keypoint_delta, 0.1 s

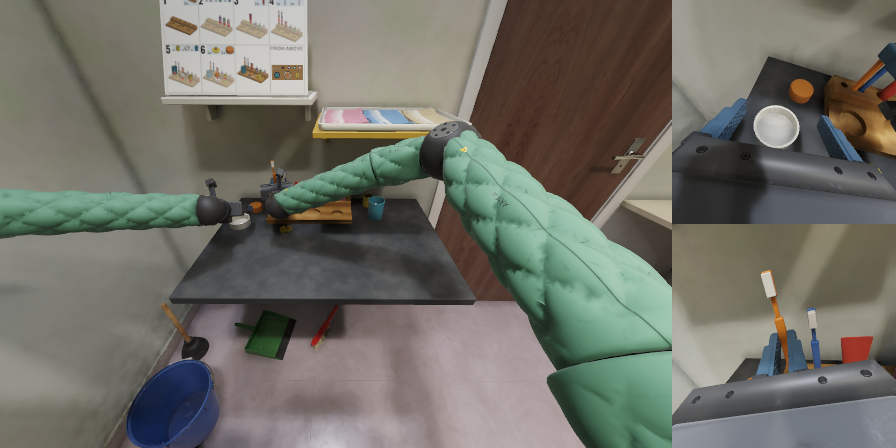R -240 372 827, -28 1 96, 96 0 28, 11. L -372 433 712, -8 50 86, 100 0 9, 99. Base. Head 0 34. Camera 515, 0 57 82, 100 0 0

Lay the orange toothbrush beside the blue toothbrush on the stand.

R492505515520497507499498499 L500500500 B500500500
